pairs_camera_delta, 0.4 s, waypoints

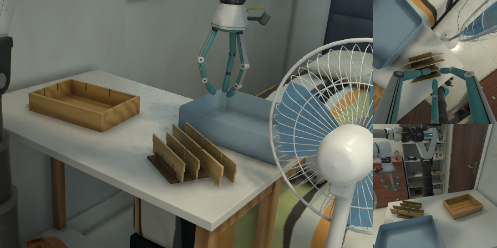R 85 -81 1174, -7 92 38, -33 34 -88, 28, tips 0 -19 200, 18 11 200, -18 11 200. Camera 606, 7 -92 -38

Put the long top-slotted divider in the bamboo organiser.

position x=-1 y=+4 z=+34 rotation rx=+2.1 ry=-25.8 rz=-10.8 grip=-4 thumb thumb_x=+0 thumb_y=+0 thumb_z=+0 index index_x=-2 index_y=-2 index_z=+0 middle middle_x=+2 middle_y=-2 middle_z=+0
